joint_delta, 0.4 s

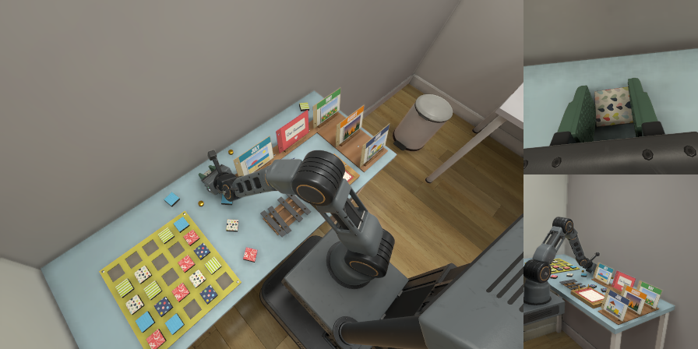R joints -19 36 110 -145 25 -23, 624 150 29, 83 3 -55, 5 -100 1, 38. Torso joints 392. Base. Camera 143 387 920, 34 -37 -86, -68 -73 5

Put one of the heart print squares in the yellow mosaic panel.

R493461502565474435495
